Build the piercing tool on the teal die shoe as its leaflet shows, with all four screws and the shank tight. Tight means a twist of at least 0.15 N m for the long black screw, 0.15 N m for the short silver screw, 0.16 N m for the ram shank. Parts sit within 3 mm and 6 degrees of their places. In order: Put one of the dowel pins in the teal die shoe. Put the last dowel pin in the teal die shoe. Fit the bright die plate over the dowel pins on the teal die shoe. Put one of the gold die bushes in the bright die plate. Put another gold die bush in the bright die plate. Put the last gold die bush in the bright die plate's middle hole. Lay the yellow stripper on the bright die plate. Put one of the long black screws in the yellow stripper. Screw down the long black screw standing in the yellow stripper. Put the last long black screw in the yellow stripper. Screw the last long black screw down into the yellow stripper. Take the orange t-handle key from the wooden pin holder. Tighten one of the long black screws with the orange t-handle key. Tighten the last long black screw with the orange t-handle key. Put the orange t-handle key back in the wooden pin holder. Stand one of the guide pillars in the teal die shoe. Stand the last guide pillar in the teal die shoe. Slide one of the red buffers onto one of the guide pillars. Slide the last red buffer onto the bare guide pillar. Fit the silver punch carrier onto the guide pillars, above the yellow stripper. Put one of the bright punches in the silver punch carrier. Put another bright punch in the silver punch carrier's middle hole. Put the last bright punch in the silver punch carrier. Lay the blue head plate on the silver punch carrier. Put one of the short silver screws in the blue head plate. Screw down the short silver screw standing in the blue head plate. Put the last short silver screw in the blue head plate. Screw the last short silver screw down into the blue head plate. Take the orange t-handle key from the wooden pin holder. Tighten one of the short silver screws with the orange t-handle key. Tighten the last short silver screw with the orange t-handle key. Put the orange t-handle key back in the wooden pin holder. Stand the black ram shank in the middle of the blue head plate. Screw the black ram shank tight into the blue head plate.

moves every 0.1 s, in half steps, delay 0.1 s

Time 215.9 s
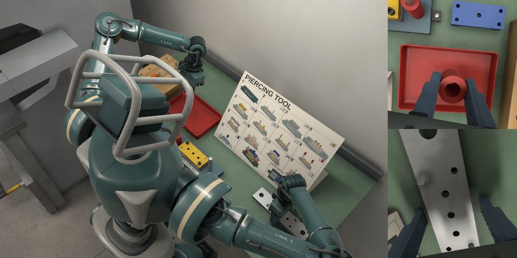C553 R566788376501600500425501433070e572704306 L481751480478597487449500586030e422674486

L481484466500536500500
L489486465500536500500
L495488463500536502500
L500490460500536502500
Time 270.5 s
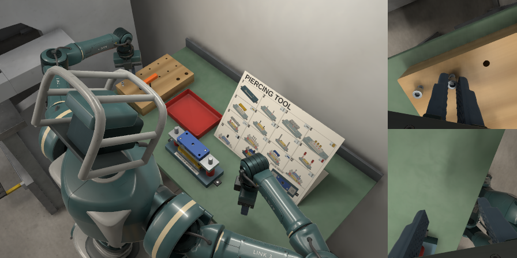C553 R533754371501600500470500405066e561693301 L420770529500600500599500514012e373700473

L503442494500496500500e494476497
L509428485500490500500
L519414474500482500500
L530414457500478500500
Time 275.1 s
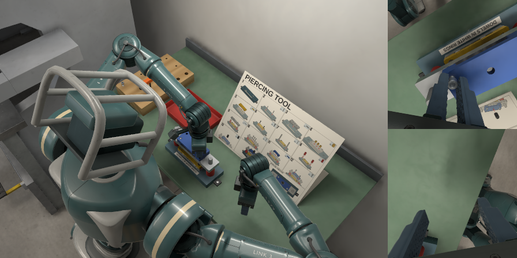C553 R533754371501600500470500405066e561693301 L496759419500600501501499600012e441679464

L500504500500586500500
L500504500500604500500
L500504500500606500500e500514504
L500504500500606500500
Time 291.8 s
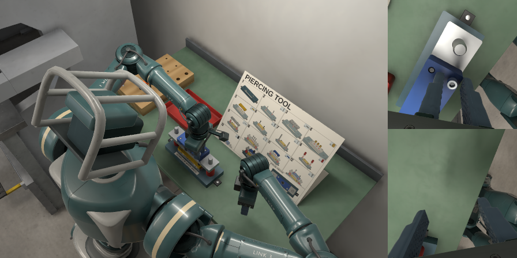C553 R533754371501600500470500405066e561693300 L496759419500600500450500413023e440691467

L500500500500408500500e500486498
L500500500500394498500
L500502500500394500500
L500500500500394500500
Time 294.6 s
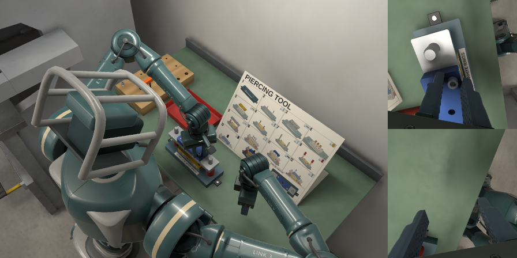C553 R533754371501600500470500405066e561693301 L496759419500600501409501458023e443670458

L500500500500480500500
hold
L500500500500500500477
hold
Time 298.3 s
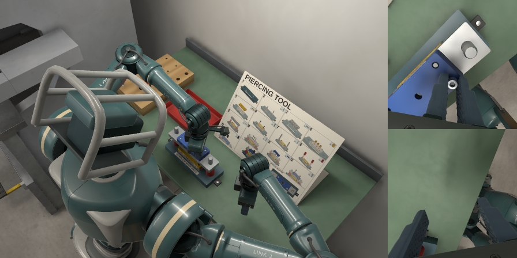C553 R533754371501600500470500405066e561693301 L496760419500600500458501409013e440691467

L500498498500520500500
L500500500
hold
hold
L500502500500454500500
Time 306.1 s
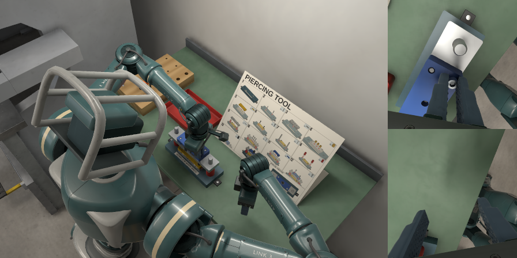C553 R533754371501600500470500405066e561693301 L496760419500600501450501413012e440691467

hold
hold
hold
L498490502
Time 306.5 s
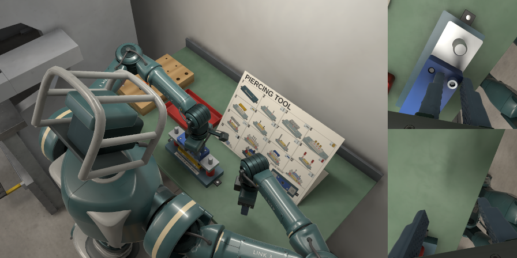C553 R533754371501600500470500405066e561693301 L496760419500600501450501413023e440691467

L498474504500498500500
L487464515500490500500
L471462533500478500500
L459466550500470500503
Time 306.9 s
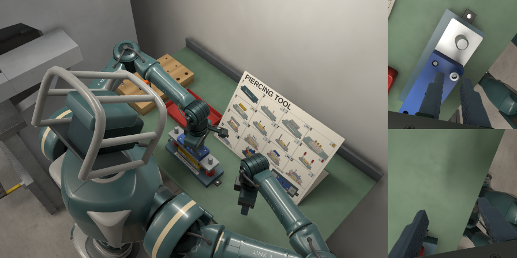C553 R533754371501600500470500405066e561693300 L494754421500600501455501411023e435687469

L450472558500466500500
L448474561500464502500
L448478561500464502500e422486519
L448482561500464500500e422488513
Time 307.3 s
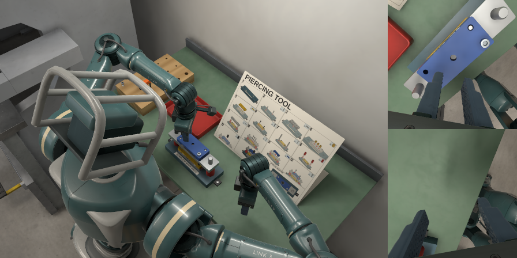C553 R533754371501600500470500405066e561693300 L483747434500600501481501402026e418684475

L448484561500464500500e421496511
L448484563500464502500e421500507
L448486563500464502500e423502503
L448488563500464500500e424506499
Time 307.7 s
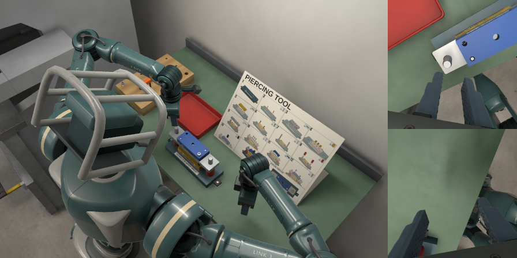C553 R533754371501600500470500405066e561693300 L471744448500600500509500400026e400684476

L448488563500464500500e426506495
L448492563500464500500
L448492563500464502500
L448494563500464502500
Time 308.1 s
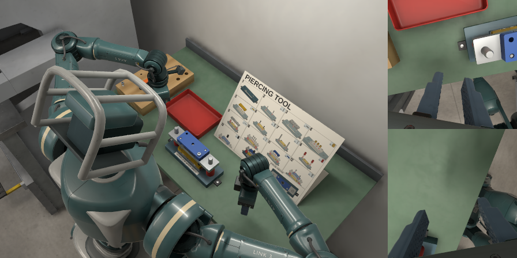C553 R533754371501600500470500405066e561693300 L459742463500600500536500407026e384687475

L448496563502464500500
L448498563502464500500
L448498561500464500500
L448502563500464500500
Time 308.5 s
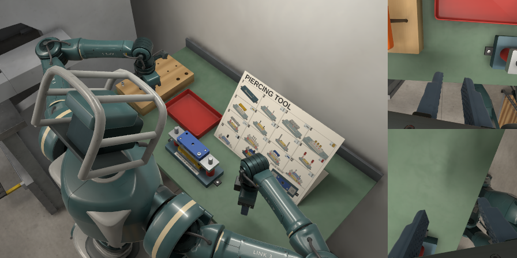C553 R533754371501600500470500405066e561693300 L448741477500600500561500420026e372690471

L448504563500464500500e465510485
L448506563500464502500e467506485
L448508563502464500500e471508485
L448512563502464500500
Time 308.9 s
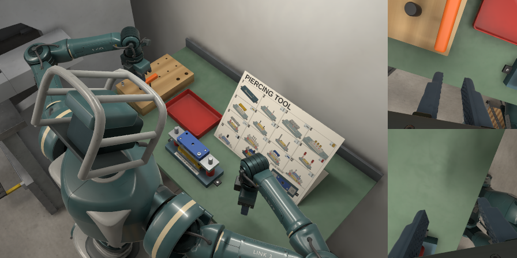C553 R533754371501600500470500405066e561693300 L436742491500600499580500440026e364692468

L448516563500464500500
L448522561500464500500
L450526562502464500500
L452534560502466500500
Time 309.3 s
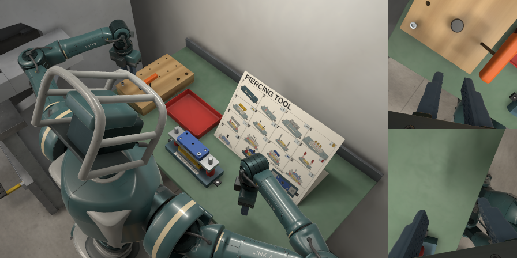C553 R533754371501600500470500405066e561693300 L424746505500600499594500465026e360695466

L452546558500464500500
L455562554500464500500
L464576545502466500500
L475578532502472500500
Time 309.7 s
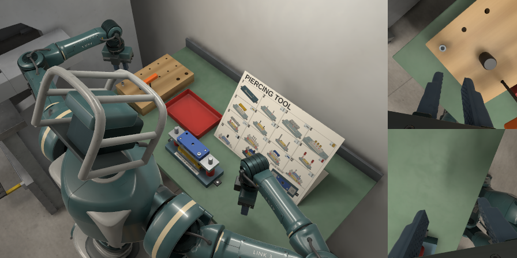C553 R533754371501600500470500405066e561693300 L414758517500600499600500492026e360698466

L486568517502482500500
L495556506502490500500e508504503
L500542502500496500500
L502526500
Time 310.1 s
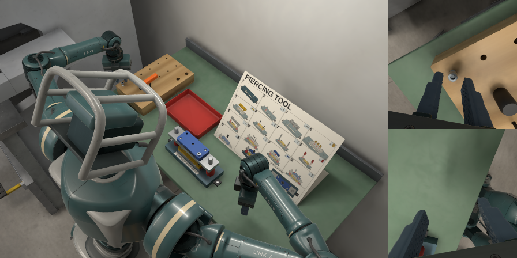C553 R533754371501600500470500405066e561693300 L411772521500600500600500505026e362700467

hold
hold
hold
L500500500
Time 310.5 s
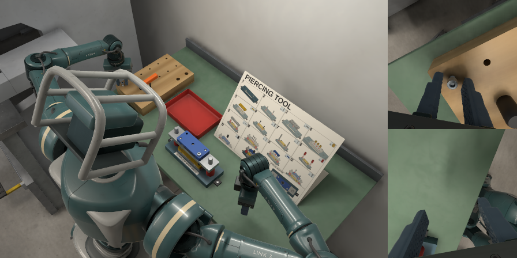C553 R533754371501600500470500405066e561693301 L411774520500600500600500505026e362700467

L500500500500500500474
hold
hold
hold
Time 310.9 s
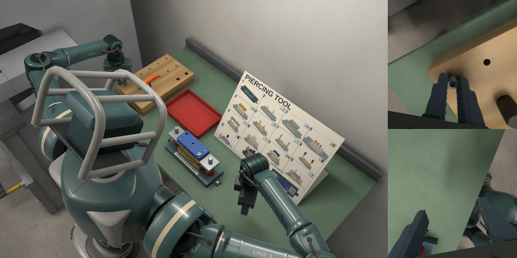C553 R533754371501600500470500405066e561693301 L411774520500600500600500505012e362700467

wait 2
L500498500
L500482500
L500464500
L500452498500496500500
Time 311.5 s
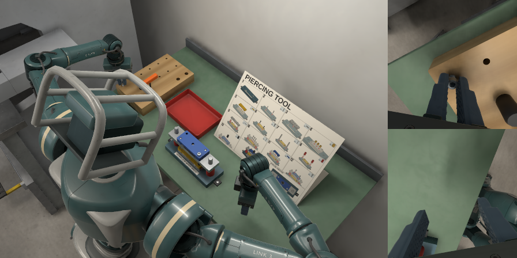C553 R533754371501600500470500405066e561693301 L411772520500600500600500505012e361700467

L504442496500492500500
L513426487500484500500
L522416476500474500500
L536418461500468500500
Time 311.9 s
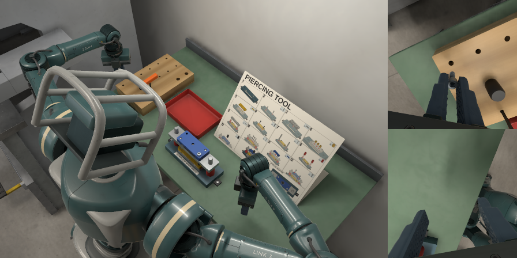C553 R533754371501600500470500405066e561693301 L413757518500600500599500515012e359697466

L545430450498464500500
L551446444498462500500
L554458443498462500500e515480507
L556466441498464500500e521478510
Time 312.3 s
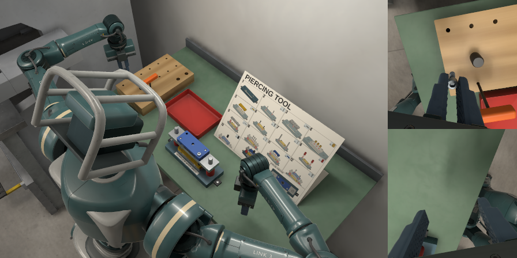C553 R533754371501600500470500405066e561693301 L423743507500600500591500541012e361694467

L558472439500464500500
L556480439500462500500
L556484439498462500500
L558490439498462500500
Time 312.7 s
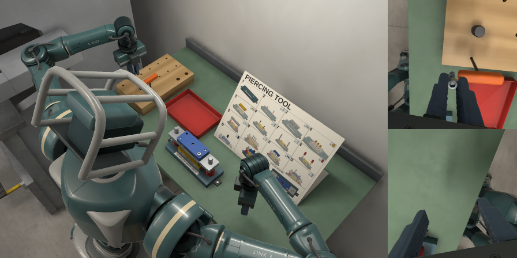C553 R533754371501600500470500405066e561693301 L436737494500600501576500565012e367690469

L558492439500462500500
L558494439500462498500e541480514
L558498437498462498500e543476512
L556502439498462500500e549478513
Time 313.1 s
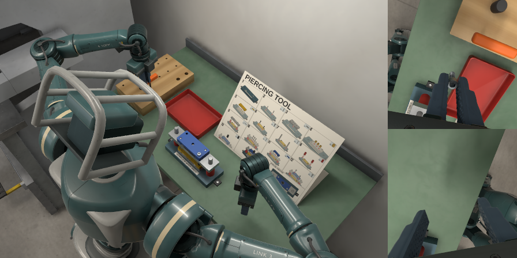C553 R533754371501600500470500405066e561693301 L449735480500600500554500584012e376686472

L556504439500462500500e553478511
L558504439500464498500
L558508439500464498500
L558512439500462500500
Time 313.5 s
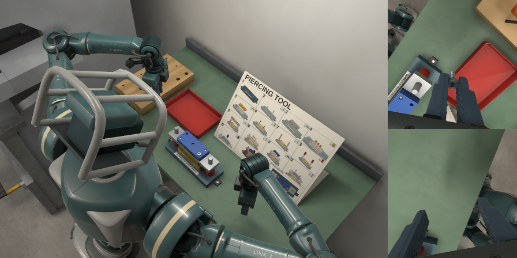C553 R533754371501600500470500405066e561693301 L462736466500600500528500596012e389681475

L558514439500462500500
L556518439500462500500
L556524441498462498500e571488496
L553530445498464498500
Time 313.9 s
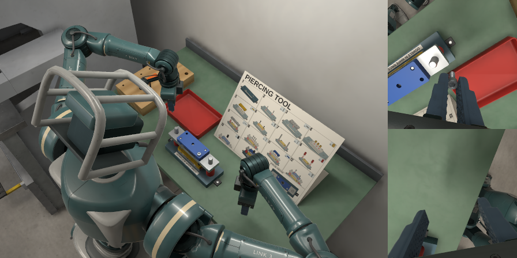C553 R533754371501600500470500405066e561693301 L474740453500600501499499600012e405678475

L547536448500466500500
L534540463500474500500
L520534478500482498500
L509520491
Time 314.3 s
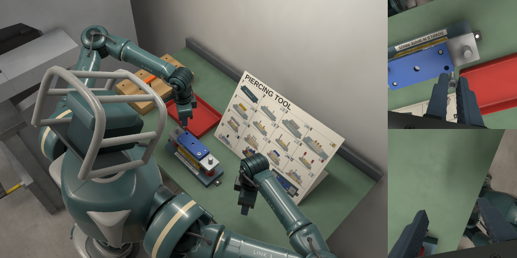C553 R533754371501600500470500405066e561693301 L484748443500600500477500597012e417680474

hold
hold
hold
hold
L500512500
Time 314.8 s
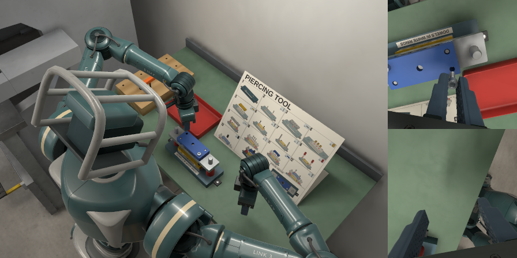C553 R533754371501600500470500405066e561693301 L484750442500600500475500597012e418680474

L500524500
L500526500
L502520500
L502510500
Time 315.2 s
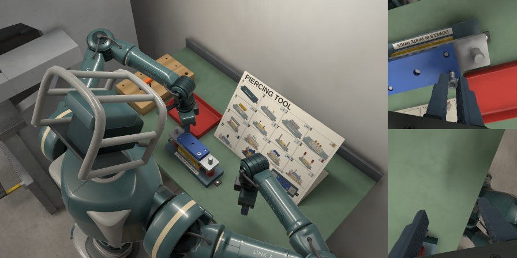C553 R533754371501600500470500405066e561693301 L484754442500600500475500597012e418682474

hold
hold
L498508500
L498518500
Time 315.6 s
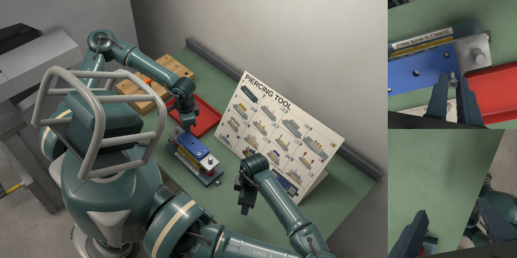C553 R533754371501600500470500405066e561693301 L484755442500600500475500597012e419683474

L500520500
L500518500500506500500
L500510500502544500500
L500504502502586500500e504502498
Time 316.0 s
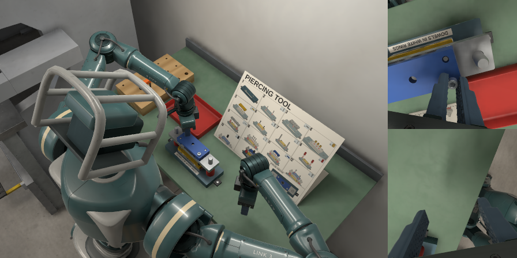C553 R533754371501600500470500405066e561693301 L484759442500600501489499599012e419685474

L500504502500604500500
L500504502500608502500
L500504502502608502500
L500504502502608500500e498506502
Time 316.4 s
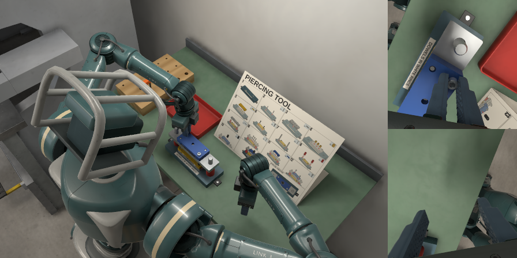C553 R533754371501600500470500405066e561693301 L484759442500600501564499577012e419687475

L500504502500608500500
L500504502500608502500
L500504502502608502500
L500504502502608500500e500502500
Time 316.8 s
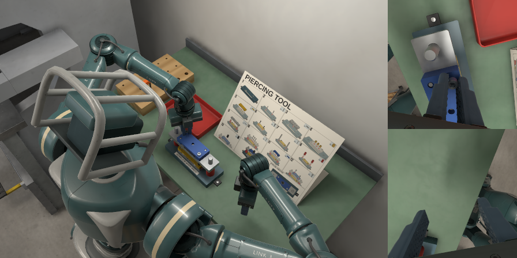C553 R533754371501600500470500405066e561693301 L484759442501600501600499506012e419688475

L500504502500608500500
L500504502500608502500
L500504502502608502500
L500504502502608500500e502506500
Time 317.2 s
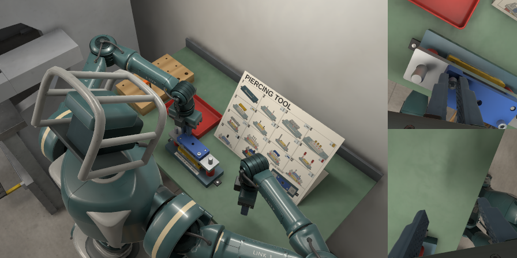C553 R533754371501600500470500405066e561693301 L484759442501600500579500439012e418689475

L500504502502608500500
L500504502502608502500
L500504502500608502500e504504498
L500504502500600502511
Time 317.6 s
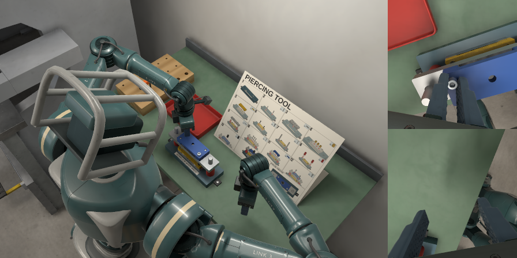C553 R533754371501600500470500405066e561693301 L484759442501600501509501400012e418690476

L500504500502562500500
L500502500500522500500
L500498500500504500500
hold
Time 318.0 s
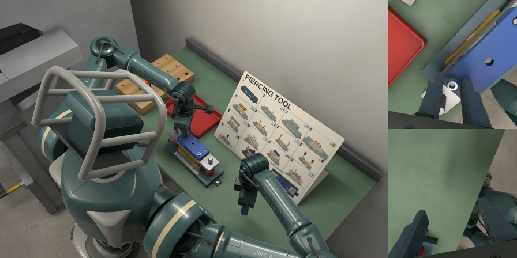C553 R533754371501600500470500405066e561693301 L484759442501600500471500404023e418691476

hold
hold
L500500500500454500500
L500500500500408500500
L500500500500394498500e502494498
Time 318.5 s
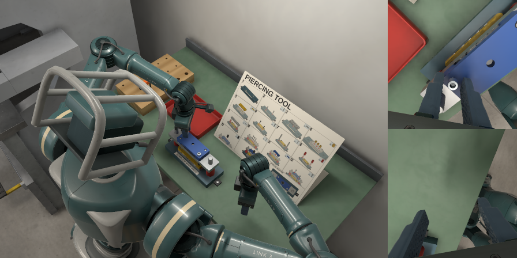C553 R533754371501600500470500405066e561693301 L484759442500600501495501400023e418691476

L500500500498394498500
L500500500498394498500
L500500500498392500500e502492498
L500500500500394500500
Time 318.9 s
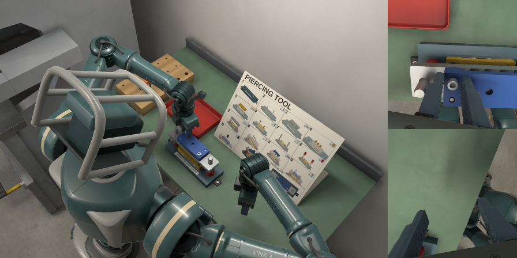C553 R533754371501600500470500405066e561693301 L484759442501600501570500428023e418689476

L500500500500394500500
L500500500498392498500e500492498
L500498500498392498500
L500498500500394500500
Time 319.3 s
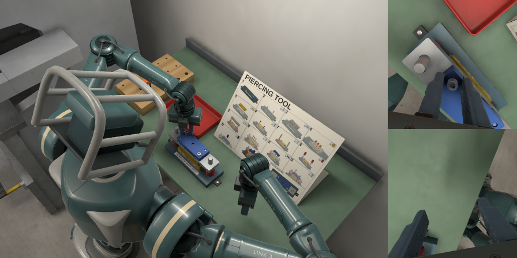C553 R533754371501600500470500405066e561693301 L484759442501600501600499502023e419687475

L500500500500394500500
L500500500500394500500e502492498
L500500500498394498500
L500500500498392498500
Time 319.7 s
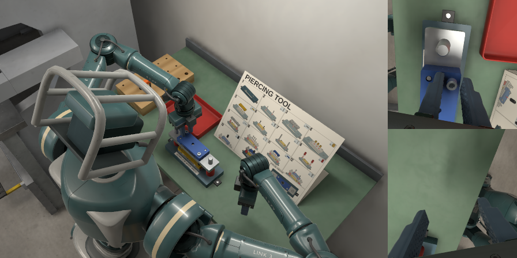C553 R533754371501600500470500405066e561693301 L484759442500600501574499567023e419687475

L500500500500392500500e504490496
L500500500500394500500
L500500500500394500500
L500500500500392498500e502488496
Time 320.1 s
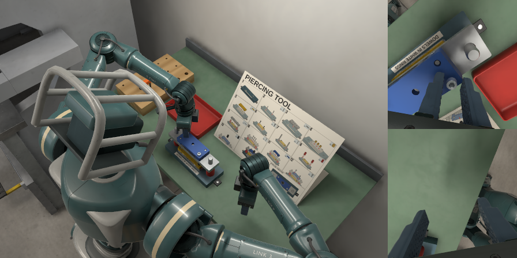C553 R533754371501600500470500405066e561693301 L484759442500600501491499600023e419685474

L502498500500392498500
L500498500498394500500
L500500500498394500500
L500500500500394500500e502486496
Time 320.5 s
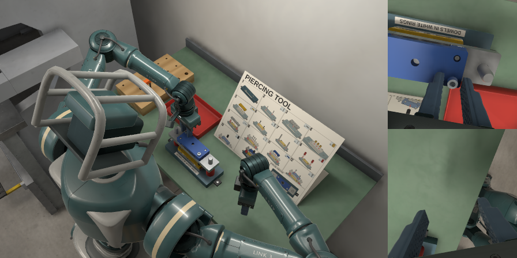C553 R533754371501600500470500405066e561693301 L484759442500600500421500561023e419683474

L500500500500394500500
L500500500500392498500
L500500500500392498500
L500500500498394500500e505486494
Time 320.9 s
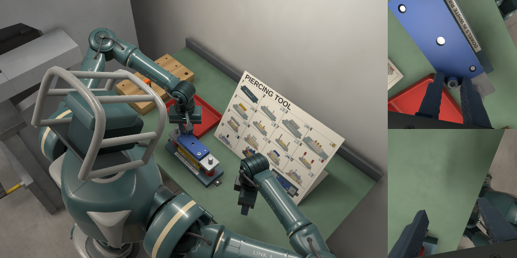C553 R533754371501600500470500405066e561693301 L484759442501600501401501483023e420680473

L500500500498402500500
L500500500500438500500
hold
hold
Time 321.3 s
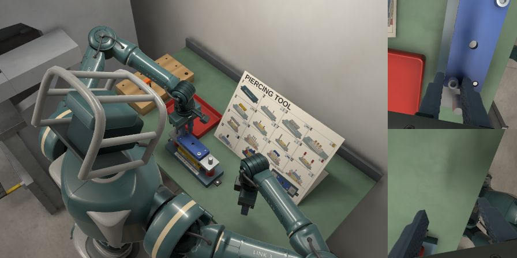C553 R533754371501600500470500405066e561693301 L484759442501600500427501432023e420678472

L500498500500500500477
hold
hold
hold
